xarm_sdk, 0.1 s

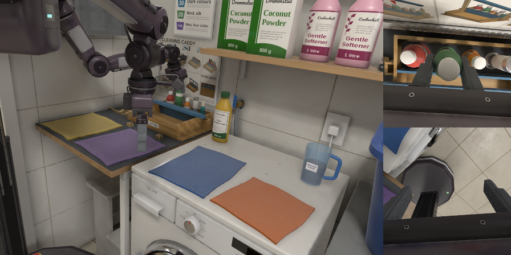R 384 -222 1044, 0 0 -100, 0 -100 0, 110. L 597 504 1009, 29 24 -93, 64 -77 0, 38. Base. Camera 367 -879 1321, 21 91 -35, 98 -19 8
right.set_servo_cartesian([384.4, -221.8, 1044.3, -179.9, 0.2, 0.0])
right.set_gripper_position(850)
left.set_servo_cartesian([597.3, 504.2, 1009.3, -180.0, -21.9, 39.4])
left.set_gripper_position(297)
base.move(0.0, 0.0, 0.0)

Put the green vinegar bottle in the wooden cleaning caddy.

right.set_servo_cartesian([384.3, -222.0, 1044.3, -179.9, 0.1, 0.0])
left.set_servo_cartesian([597.3, 504.0, 1005.6, -180.0, -21.9, 39.5])
left.set_gripper_position(276)
